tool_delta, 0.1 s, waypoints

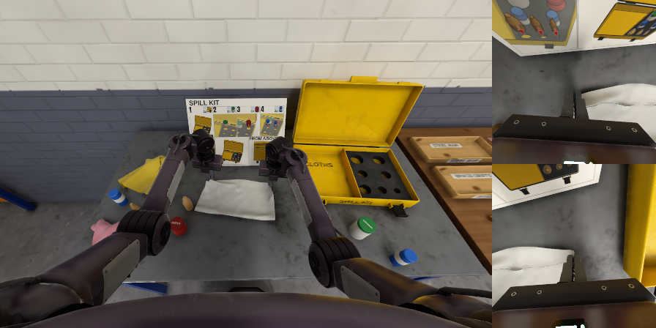R 107 676 433, 0 100 0, 99 0 -11, 2. L -150 675 469, 0 100 0, 99 0 -16, 2. Base. Head 0 52. Camera 716, 0 79 62, 100 0 0

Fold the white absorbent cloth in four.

R498502475501500499498 L494502475500500500503 B500500500 E501499
